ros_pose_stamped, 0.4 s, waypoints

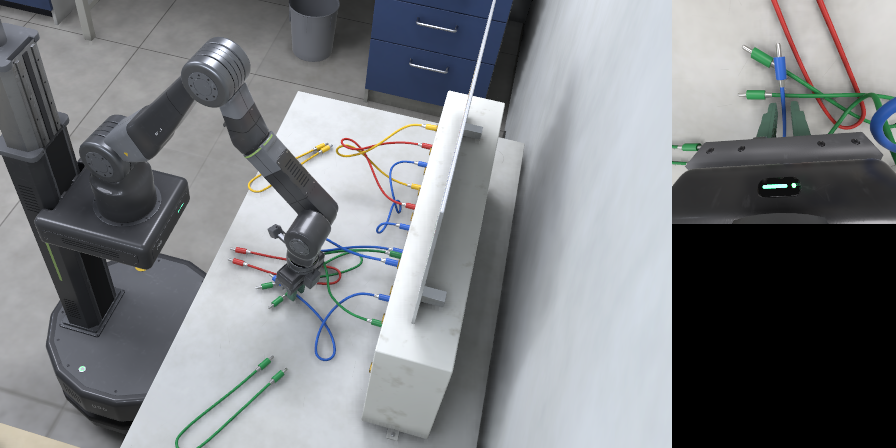R 540 -127 827, -10 4 -99, 40 92 0, 19. Base. Camera 805 -1040 2190, -13 64 -76, 96 27 6
pose: {position: {x: 0.5402, y: -0.1265, z: 0.8269}, orientation: {x: -0.203, y: -0.978, z: -0.010, w: 0.052}}
gripper: {position: 0.0186}
base: {forward: 0.0000, left: 0.0000, turn_left: 0.000}

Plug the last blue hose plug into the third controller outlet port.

pose: {position: {x: 0.5403, y: -0.1267, z: 0.8140}, orientation: {x: -0.203, y: -0.978, z: -0.010, w: 0.052}}
